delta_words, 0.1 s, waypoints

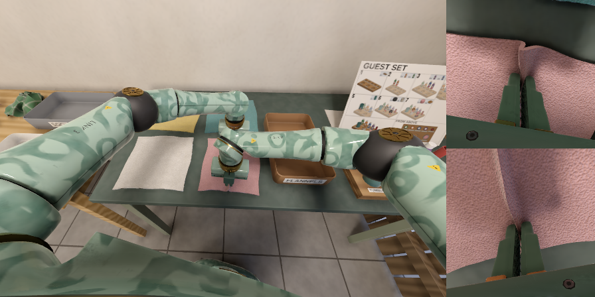R 21 519 258, 0 100 -1, 99 0 -10, 4. L 41 519 434, 0 100 1, 100 0 -10, 4. Base. Head 14 52. Camera 1355, 0 78 62, 100 0 0

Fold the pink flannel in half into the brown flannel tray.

R up 24 tipaway 0 close 3 L up 24 tipaway 0 close 2 B500500500 E501500
